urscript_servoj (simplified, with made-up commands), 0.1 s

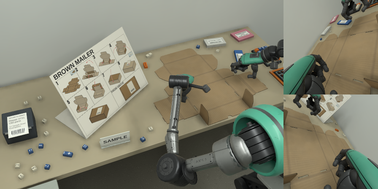R joints 48 58 -47 111 69 -51 -2, 520 -152 78, 10 11 -99, 71 69 14, 30, tips 16 16 107, 16 78 107, 6 43 75, -10 41 66, -21 39 60. L joints 35 40 -26 110 58 -67 -10, 526 136 78, 9 -10 -99, -70 70 -14, 30, tips 16 -16 107, 16 -78 107, 6 -43 74, -10 -40 66, -21 -39 60. Torso joints 232. Base. Camera -314 752 1089, 64 -31 -70, -43 -90 0
right: servoj([0.8410, 1.0050, -0.8227, 1.9402, 1.1958, -0.8978, -0.0320])
right: rq_move(175)
right: set_thumb([0.016, 0.016, 0.107])
right: set_index([0.016, 0.078, 0.107])
right: set_middle([0.006, 0.043, 0.075])
right: set_ring([-0.010, 0.041, 0.066])
right: set_little([-0.021, 0.039, 0.060])
left: servoj([0.6045, 0.7012, -0.4601, 1.9121, 1.0123, -1.1755, -0.1739])
left: rq_move(177)
left: set_thumb([0.016, -0.016, 0.107])
left: set_index([0.016, -0.078, 0.107])
left: set_middle([0.006, -0.043, 0.074])
left: set_ring([-0.010, -0.040, 0.066])
left: set_little([-0.021, -0.039, 0.060])
set_torso([0.232])
set_base([0.000, 0.000, 0.0000])

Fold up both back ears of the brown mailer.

right: servoj([0.9132, 0.9014, -0.8221, 1.6964, 1.2894, -0.9133, -0.2294])
left: servoj([0.7261, 0.6336, -0.4808, 1.6680, 1.0669, -1.1502, -0.3311])
left: rq_move(176)
left: set_middle([0.006, -0.044, 0.074])
set_base([0.000, 0.000, 0.0001])
